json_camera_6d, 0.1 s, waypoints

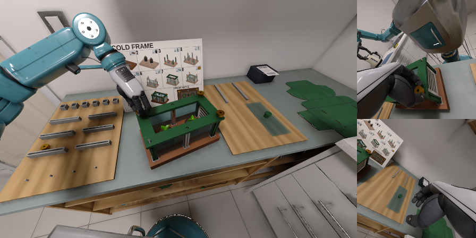R 440 -56 240, 0 66 75, 0 -75 66, 33, tips 15 23 125, 24 71 125, 6 71 125. L -133 -29 397, 2 65 76, -81 -43 39, 18, tips 16 -30 124, 24 -61 125, 6 -64 125. Base. Head 6 49. Camera 1256, 0 -66 -75
{"right": {"position": [0.440, -0.056, 0.240], "rotation": [-1.000, -0.004, 0.002, 0.005, -0.751, 0.660], "gripper": 0.033, "thumb": [0.015, 0.023, 0.125], "index": [0.024, 0.071, 0.125], "middle": [0.006, 0.071, 0.125]}, "left": {"position": [-0.133, -0.029, 0.397], "rotation": [-0.586, 0.619, -0.523, -0.810, -0.434, 0.394], "gripper": 0.018, "thumb": [0.016, -0.030, 0.124], "index": [0.024, -0.061, 0.125], "middle": [0.006, -0.064, 0.125]}, "base": [0.000, 0.000, 0.000], "head": [0.100, 0.851]}

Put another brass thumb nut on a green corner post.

{"right": {"position": [0.440, -0.056, 0.239], "rotation": [-1.000, -0.001, -0.005, -0.002, -0.754, 0.657], "gripper": 0.033, "thumb": [0.015, 0.023, 0.125], "index": [0.024, 0.071, 0.125], "middle": [0.007, 0.071, 0.125]}, "left": {"position": [-0.132, -0.028, 0.398], "rotation": [-0.880, 0.365, -0.304, -0.475, -0.663, 0.578], "gripper": 0.021, "thumb": [0.016, -0.028, 0.124], "index": [0.024, -0.062, 0.125], "middle": [0.006, -0.065, 0.125]}, "base": [0.000, 0.000, 0.000], "head": [0.102, 0.848]}
